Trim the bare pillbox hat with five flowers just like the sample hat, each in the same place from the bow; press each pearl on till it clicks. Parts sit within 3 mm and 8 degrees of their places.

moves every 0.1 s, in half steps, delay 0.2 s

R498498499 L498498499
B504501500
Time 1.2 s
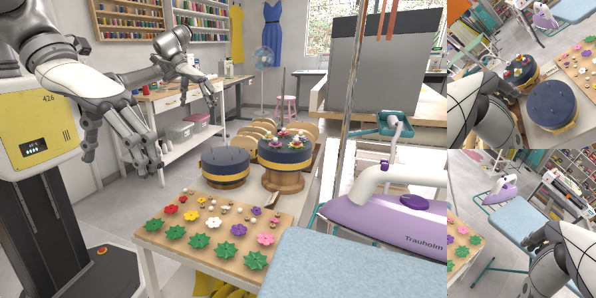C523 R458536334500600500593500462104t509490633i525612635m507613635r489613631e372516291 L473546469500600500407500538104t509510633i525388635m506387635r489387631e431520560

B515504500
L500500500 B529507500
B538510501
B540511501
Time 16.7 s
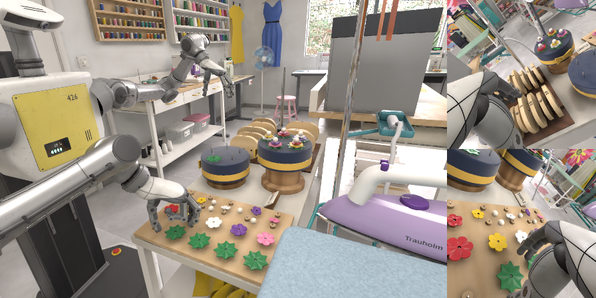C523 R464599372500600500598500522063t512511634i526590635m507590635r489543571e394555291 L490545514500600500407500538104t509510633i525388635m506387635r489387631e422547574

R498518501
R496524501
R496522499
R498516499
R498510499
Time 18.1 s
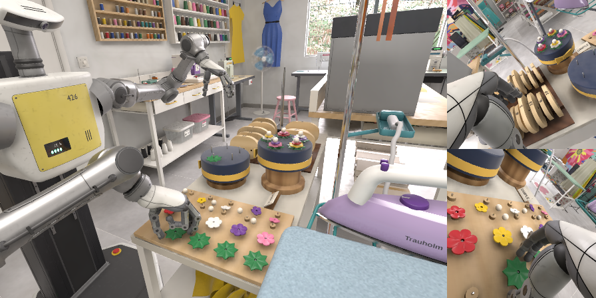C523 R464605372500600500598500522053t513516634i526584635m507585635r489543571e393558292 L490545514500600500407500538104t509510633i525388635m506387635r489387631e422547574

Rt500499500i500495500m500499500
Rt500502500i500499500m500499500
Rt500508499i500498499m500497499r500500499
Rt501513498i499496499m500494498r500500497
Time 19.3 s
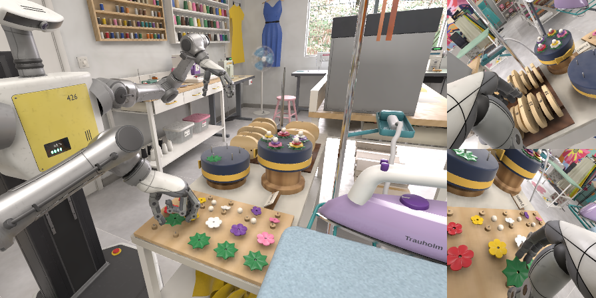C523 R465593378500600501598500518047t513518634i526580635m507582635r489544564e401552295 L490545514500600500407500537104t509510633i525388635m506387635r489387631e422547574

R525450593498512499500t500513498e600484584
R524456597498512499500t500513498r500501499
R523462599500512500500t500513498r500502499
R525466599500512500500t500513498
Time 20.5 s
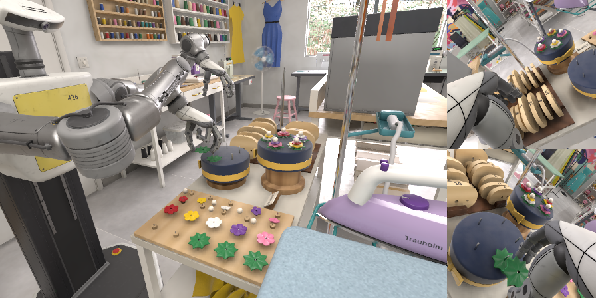C523 R481574439499600500600501491047t513518634i526580635m507582635r489547560e444530355 L490545514500600500407500537104t509510633i525388635m506387635r489387631e422547574

R517506563502512499500t500513498
R511516541502510499500t500513498
R506516521t500513498
R500510506501502498500t500513498
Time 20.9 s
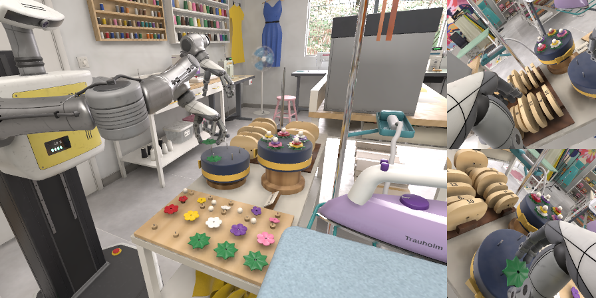C523 R485575453499600500598501482047t513518634i526580635m507582635r489547560e445525371 L490545515500600500407500537104t509510633i525388635m506387635r489387631e422547574

R498506501t500513498
R496502499501500498500t500513498
Rt500513498
Rt500513498
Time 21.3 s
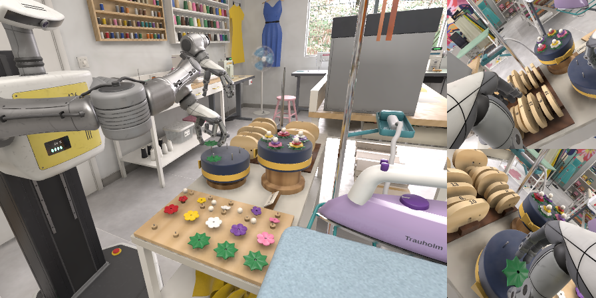C523 R485577454500600500598500481047t513518634i526580635m507582635r489547560e445526372 L490545514500600500407500538104t509510633i525388635m506387635r489387631e422547574

Rt500513498
R499498498t500513498
R499500498t500513498
R499504496t500513498
R497508497t500513498
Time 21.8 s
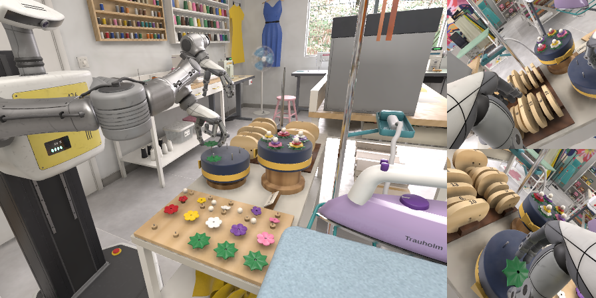C523 R485577454500600500598500482047t513518634i526580635m507582635r489547560e445526372 L490545514500600500407500537104t509510633i525388635m506387635r489387631e422547574

R497510497t500513498
R496510499t500513498
R498510499t500513498
R498510499t500513498
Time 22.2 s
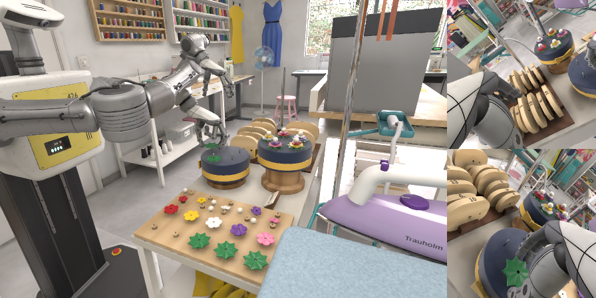C523 R485579453500600500598500482047t513518634i526580635m507582635r489547560e445528371 L490545514500600500407500537104t509510633i525388635m506387635r489387631e422547574

R498510499t500513498
R498508499t500513498
R496508499t500513498
R496510499t500513498
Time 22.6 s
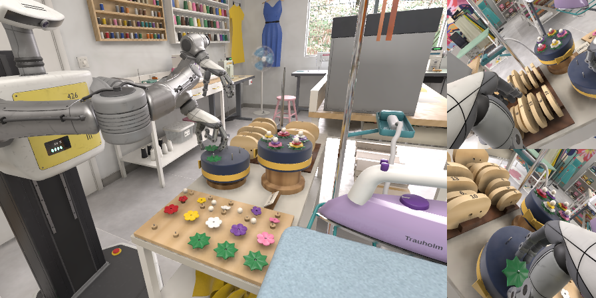C523 R485582453500600500598500482047t513518634i526580635m507582635r489547560e445529372 L490545514500600500407500537104t509510633i525388635m506387635r489387631e422547574

R498508499t500513498
Rt500513498
Rt500513498
Rt500513498
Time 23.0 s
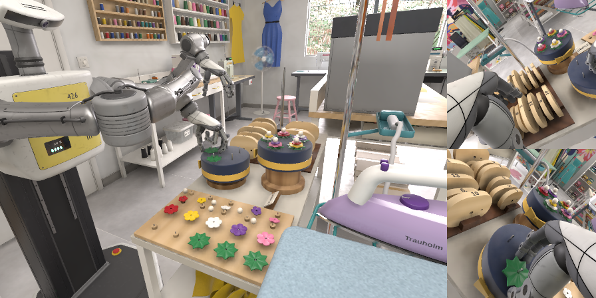C523 R485584454500600500598500482047t513518634i526580635m507582635r489547560e445530372 L490545514500600500407500537104t509510633i525388635m506387635r489387631e422547574

Rt500513498
Rt500507499i500497500m500496499
Rt500501500i500499500m500499500
Rt500499500i500501500m500501500
hold
Rt500499500i500501500m500501500
Ri500501500m500501500
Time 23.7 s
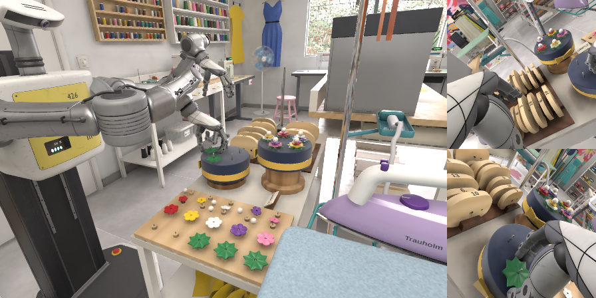C523 R485584454500600500598500482050t513516634i526581635m507583636r489547560e445530372 L490545514500600500407500538104t509510633i525388635m506387635r489387631e422547574

Rt499495500i500505500m500505500
Rt499494500i500508500m500507500r500498505
Rt499496500
Rr500499506
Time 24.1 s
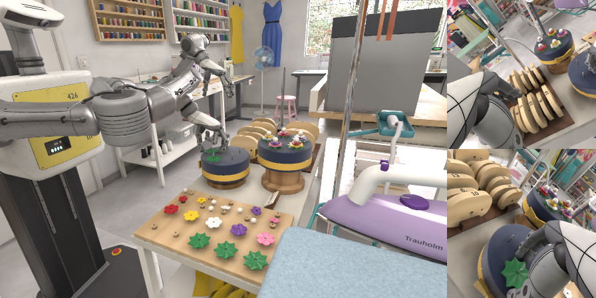C523 R485584454500600500598500482056t513514634i526585635m507586636r489547560e445530372 L490545514500600500407500537104t509510633i525388635m506387635r489387631e422547574

Rr500499506
Rr500499505
R496492499r500499504
R496484499
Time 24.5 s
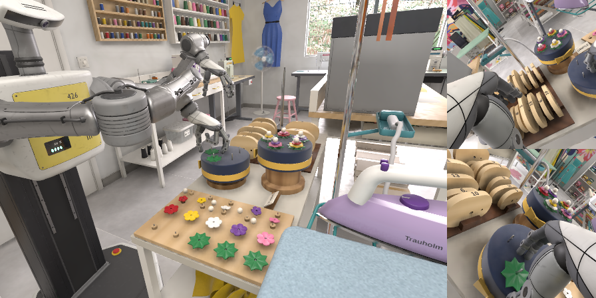C523 R485584454500600500598500482063t512511634i526590635m507590636r489544568e445530372 L490545514500600500407500538104t509510633i525388635m506387635r489387631e422547574

R496476486500498500500
R495472467500494500500
R494474442500490500500e495496438
R493482419500488500500
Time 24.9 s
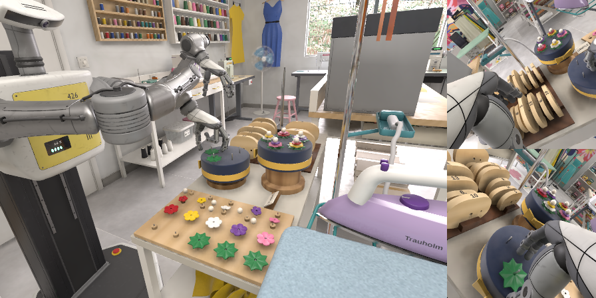C523 R485580452500600500598500482063t512511634i526590635m507590636r489544571e445527368 L490545515500600500407500538104t509510633i525388635m506387635r489387631e422547574

R491494403500488500500
R489500395500488500500
R490504391499488502500e468514388
R491508389499490502500
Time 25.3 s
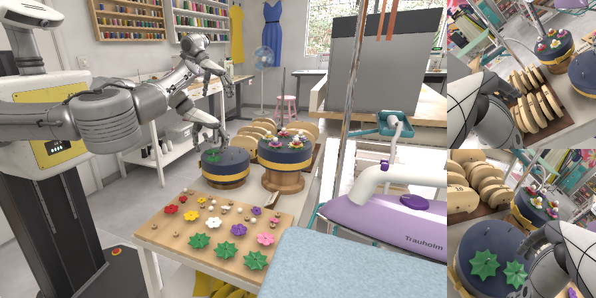C523 R484578435500600500600500491063t512511634i526590635m507590636r489544571e442527348 L490545514500600500407500538104t509510633i525388635m506387635r489387631e422547574

R489512388499490502500
R489512388500490500500
R489516388500488500500
R490518391499488502500
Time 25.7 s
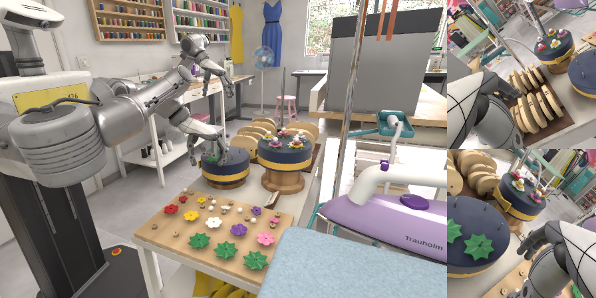C523 R483580413500600500600500499063t512511634i526590635m507590636r489544571e433530325 L490545514500600500407500538104t509510633i525388635m506387635r489387631e422547574

R490522393499490502500e431520415
R490524393500490500500e424524417
R490528393502490501500
R489534395500488500500
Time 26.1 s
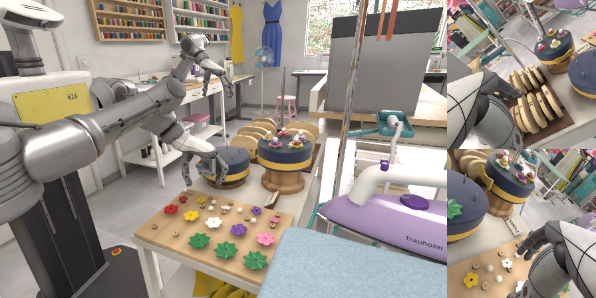C523 R481584391500600500600500507063t512511634i526590635m507590636r489544571e418533306 L490545514500600500407500538104t509510633i525388635m506387635r489387631e421547574

R491538403500488500500
R492540421500490500500
R494540442500492500500
R496536465500494500500
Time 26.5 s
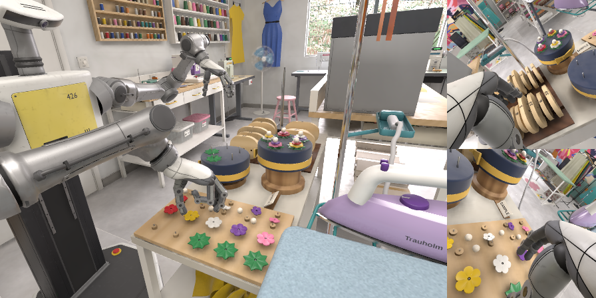C523 R480591370500600500599500515063t512511634i526590635m507590636r489544571e403536294 L490545514500600500407500538104t509510633i525388635m506387635r489387631e421547574

R496528484
R498516493
R498508499
hold
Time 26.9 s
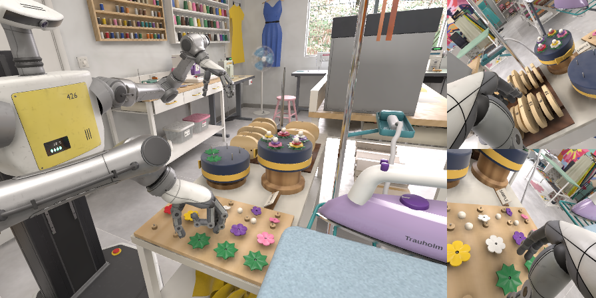C523 R480598364500600500598500519063t512511634i526590635m507590636r489544571e399539292 L490545514500600500407500537104t509510633i525388635m506387635r489387631e421547574

hold
hold
R496506499
R496516499
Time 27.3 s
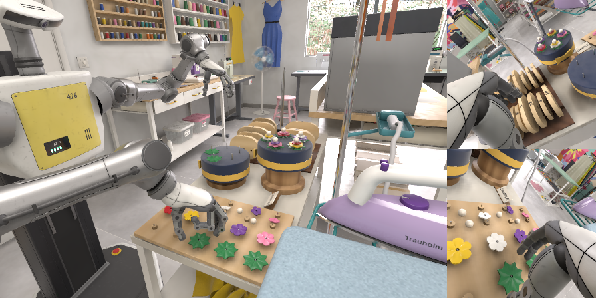C523 R480599364500600500598500518063t512511634i526590635m507590636r489544571e400540292 L490545514500600500407500538104t509510633i525388635m506387635r489387631e421547574

R496524499
R496524499
R496518499
R498510499
